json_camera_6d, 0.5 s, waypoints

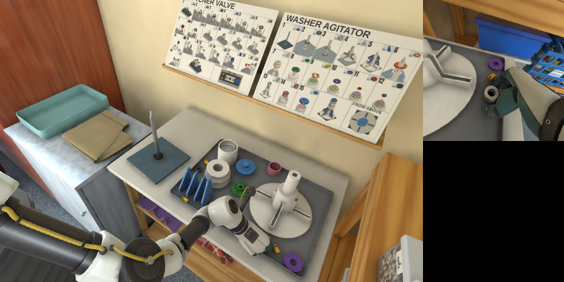R 168 343 811, 24 49 84, 71 50 -50, 35, tips 15 12 124, 15 81 126, 6 44 74, -10 40 66, -22 39 59. Base. Camera 820, 3 -73 -68
{"arm": {"position": [0.168, 0.343, 0.811], "rotation": [0.664, -0.713, 0.225, 0.708, 0.502, -0.497], "gripper": 0.035, "thumb": [0.015, 0.012, 0.124], "index": [0.015, 0.081, 0.126], "middle": [0.006, 0.044, 0.074], "ring": [-0.010, 0.040, 0.066], "little": [-0.022, 0.039, 0.059]}, "base": [0.000, 0.000, 0.000]}

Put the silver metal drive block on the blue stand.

{"arm": {"position": [0.169, 0.343, 0.811], "rotation": [0.661, -0.716, 0.226, 0.710, 0.498, -0.498], "gripper": 0.023, "thumb": [0.015, 0.020, 0.124], "index": [0.015, 0.071, 0.126], "middle": [0.006, 0.044, 0.074], "ring": [-0.010, 0.040, 0.065], "little": [-0.022, 0.039, 0.059]}, "base": [0.000, 0.000, 0.000]}
